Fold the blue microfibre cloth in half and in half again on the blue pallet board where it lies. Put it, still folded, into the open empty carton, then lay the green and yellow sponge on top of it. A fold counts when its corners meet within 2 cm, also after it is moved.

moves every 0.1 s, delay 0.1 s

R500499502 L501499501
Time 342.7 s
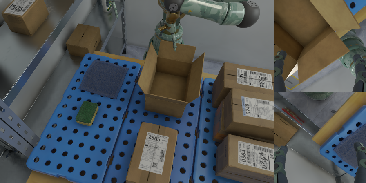C556 R473655464500600500550500413083t500451596i500549597e456619524 L532650409500600500450500587083t500550596i500451597e594617407

hold
hold
Le498502499
R501500501
Le499500500
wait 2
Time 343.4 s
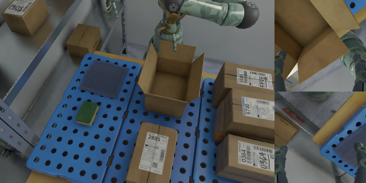C556 R473655464500600500550500413083t500451596i500549597e456619524 L532650409500600500450499587083t500550596i500451597e594618407

hold
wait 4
R500500497498498501500t500506500i500491500 L480498506498507498500t500493500i500510500
R501501492497495502500t500512500i500488500 L460497511496515496500t500488500i500512500
R500502490497494502500i500489500 L453497512496518495500t500488500i500511500
R500502491497494503500t500510499i500490499 L453497512497518496500t500490499i500510499
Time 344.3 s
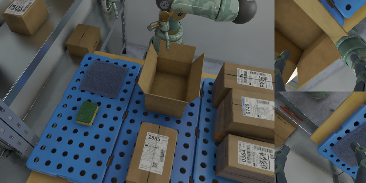C556 R473655462499600498553499415075t500456597i500542597e456619523 L523650411503600497460503591074t500544597i500458597e584608403

R501502491497495503500t500507500i500489500 L454497513497518496500t500493500i500511500e440471500
R502501490496495503500t500506500i500489500 L454497513496518496500t500495500i500511500e440479505
R501502490496494502500t500505500i500488500 L453497513496518496500t500495500i500512500e442484510
R501502491497494502500t500505500i500488500 L454496512496518496500t500495500i500512500e444489514
R501502491497494503500t500506500i500495500 L458494508496517496500t500493500i500505500e452494515
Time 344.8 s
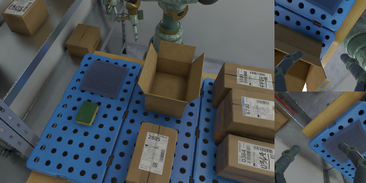C556 R473657455494599492562497422047t500468597i500527597e457620519 L498649417509599489494512599048t500532597i500473597e553592405

R501501490497494503500t500508500i500495500 L465492503496517496500t500492500i500505500
R501502490497495502500t500508500i500496500 L477493500497518495500t500492500i500504500
R501502490496495502500t500503500i500494499 L489494498497518495500t500497500i500507499
R501502491496494503500t500514496i500477491 L495495497496518496500t500486496i500524491
R501501491497494503500t500505499i500493498 L497495497496518496500t500494499i500508498
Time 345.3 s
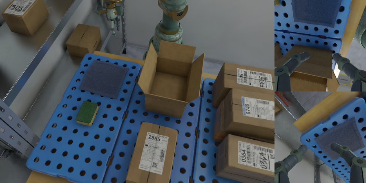C556 R473658449491598485570496429029t500478597i500518597e458621516 L481646418512597479528517594028t500522597i500482597e536589412

R501501490497494502500t500517494i500481491 L497495497496517496500t500483494i500519491
R501502490497495502500t500497502i500512504 L498495497496517496500t500503502i500488504
R501502490497495503500i500512504 L498495496496518495500t500505502i500487504
R501502490496494503500 L499495496497518495500
R501502491496494502500 L499495496497517496500e499502499
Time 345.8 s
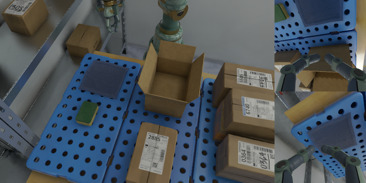C556 R473659442488597478578496438017t500484596i500513596e460622512 L479643415510594467562520576017t500515596i500488596e534587413

R501502491497495502500 L499494496496517496500e499502499
R501502490497495502500 L500494495496518495500
R500502490497494503500 L500494494496518495500
R500502491497494503500 L500494494496518496500
R501502491496494502500 L500494494497518496500
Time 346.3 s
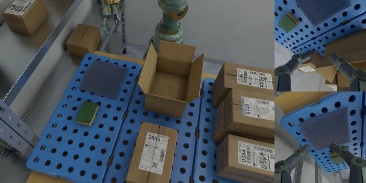C556 R473661437486595471584496446024t500482597i500517597e461622510 L478641412506591458583518552024t500518596i500483597e535587413

R501501490496495502500 L501493494497517495500
R501501490497495503500 L501493494496517495500
R501502491497494503500 L500494494496518496500
R501502491497494502500 L500494494496518496500
R500502490497495502500 L500493494496517495500
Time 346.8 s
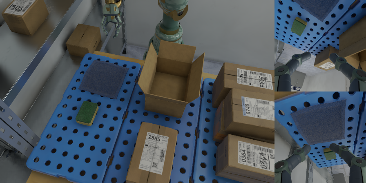C556 R473662431485592464590497456024t500482597i500517597e463623507 L478638408498588452597513520024t500518596i500483597e538585412

R500502490496495503500 L500493494496517495500
R501502491496494503500 L500494494497518495500e507503496
R501502491497494502500 L501494494497518496500
R500501491497494502500 L501494494496518496500
R501501491497495502500 L500494495496516496500
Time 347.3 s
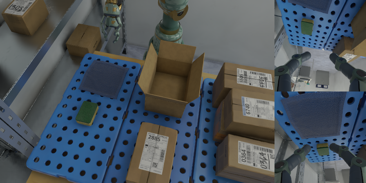C556 R473664425486589457594499466024t500482597i500517597e464625505 L478635403488585448599505486024t500518596i500483597e543585410

R501500495498497502500 L500496498498510497500
hold
R500499502
hold
hold
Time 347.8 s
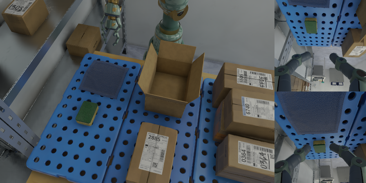C556 R473664422486588454596500471024t500482597i500517597e465625503 L477633402483584448595500470024t500518596i500483597e545585410

hold
R501499503 L501498502
L501498503
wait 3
R501498502 L501498501
hold
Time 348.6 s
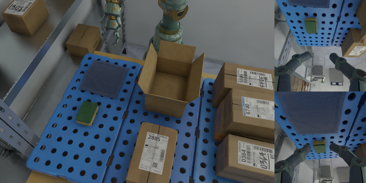C556 R473664422486588454596500471024t500482597i500517597e465626504 L477633402483584448596500470024t500518596i500483597e545585410

Re499501499 Le499505500
Re499503499 Le499508500
R500498501e498505499 L500498502e499508501
Re498506499 Le499508501
Re498508499 Le499510501
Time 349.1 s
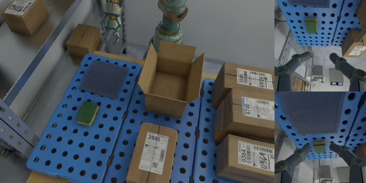C556 R473664422486588454596500471024t500482597i500517597e464626503 L477633402483584448596500470024t500518596i500483597e545587410

Re498509499 Le500511501
Re497509498 Le500512502
Re497509498 L501498502e500514502
Re497510498 Le499515502
Re498511498 Le499515502
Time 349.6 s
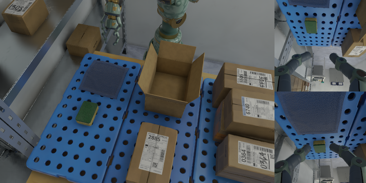C556 R473664422486588454596500471024t500482597i500517597e463631503 L478633402483584448596500470024t500518596i500483597e546593411

Re498511498 Le498514502
Re498510498 Le498514502
Re498511497 Le497514503
Re498512497 Le497515503
Re499511497 Le497515503
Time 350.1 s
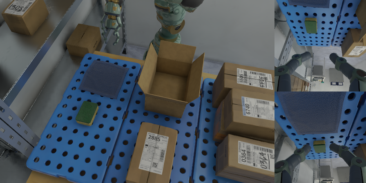C556 R473664422486588454596500471024t500482597i500517597e462637502 L478633402483584448596500470024t500518596i500483597e546601412

Re499511497 Le496515503
Re499511497 Le496515503
Re499510497 Le496514503
Re499508498 Le496512502
R501500502e500507498 L501500502e496510502
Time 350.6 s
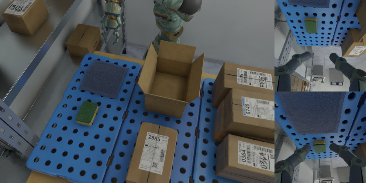C556 R473664422486588454596500471024t500482597i500517597e461642500 L478633402483584448595500470024t500518596i500483597e546609413

Re500507498 Le496508502
L500500501
R500500501e500504499 L500500501e496505501
hold
hold
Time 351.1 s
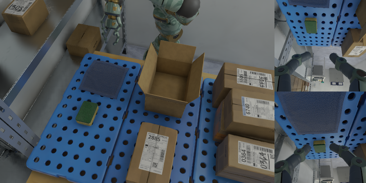C556 R473664422486588454596500471024t500482597i500517597e461645499 L477633402483584448595500470024t500518596i500483597e545613414

hold
hold
hold
hold
Re501513495
Re502521492
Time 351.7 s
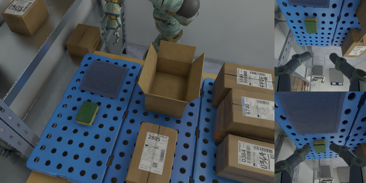C556 R473664422485588454596500471024t500482597i500517597e461645499 L477633402483583448595500470024t500518596i500483597e545613414

Re502518494
hold
hold
hold
R501497502 L501497502e499496503
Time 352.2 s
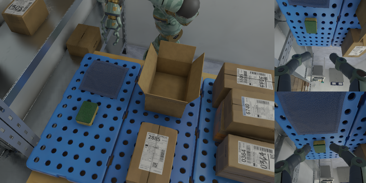C556 R473664422486588454596500471024t500482597i500517597e462651497 L478633402483584448596500470024t500518596i500483597e545613414

R501491502e503500498 L501491502e502484508
R501482502e505494497 L502482502e503473511
R501476502e506485498 L502476502e502468513
R501473501e506481498 L501473502e500469513
R501475501e505482499 L500475502e498475508
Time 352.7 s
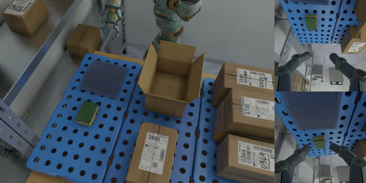C556 R473655422486588454596500471024t500482597i500517597e463647496 L478624402483583448595500470024t500518596i500483597e547603419

R500478501e504483500 L500478501e497480502
R500480501e504483500 L500480501e497482500
R501480501e504483500 L500479502e497483500
R500481502e504484500 L500481502e496484499
R500485502e503487501 L500486501e497484498
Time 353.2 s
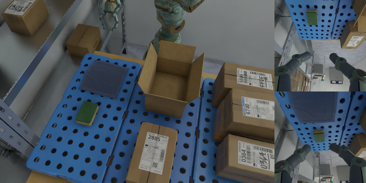C556 R474644422486588454596500471024t500482597i500517597e466637496 L478612402483584448595500470024t500518596i500483597e547590421

R500493501e502495500 L499493501e497490498
hold
hold
hold
hold
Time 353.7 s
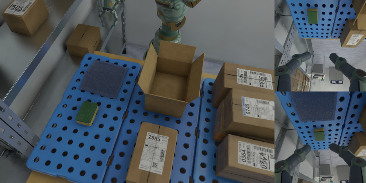C556 R473641422486588454596500471024t500482597i500517597e467634496 L477610402483584448595500470024t500518596i500483597e547586420

hold
L503499501
L507497498500498501500
L514495494500496501500
L522493491500494502500e515497499
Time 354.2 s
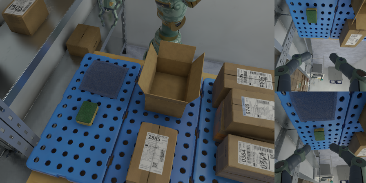C556 R473641422486588454596500471024t500482597i500517597e467634496 L480609400484583447596501473024t500518596i500483597e549586420

L529492489501491503500e521496500
L536492487503489503500e527498499
L543494486504488503500e532501497
L548497487506488505500e538504497
L551502488508487506500e541508497
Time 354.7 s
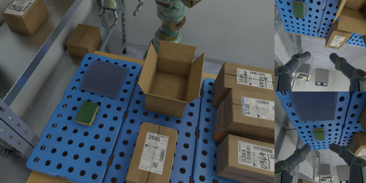C556 R473641422486588454596500471024t500482597i500517597e467634496 L501606392489586450599509493024t500518596i500483597e567586418

L551509492510487506500e542514497
L549515497513489506500e541520496
L545521502515491507500e540526495
R500499502 L538527508517493507500e536531494
L529531515518496507500e530536493
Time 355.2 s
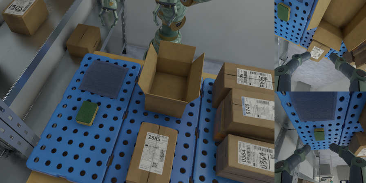C556 R473641422486588454596500471024t500482597i500517597e467634496 L524615390486594468597519514024t500518596i500483597e586594417

L519533521519500507500e522539491
L510532527519504506500e514540489
L502529532517508505500
L495525536515511504500e497538486
L492521539514513503500e490534486
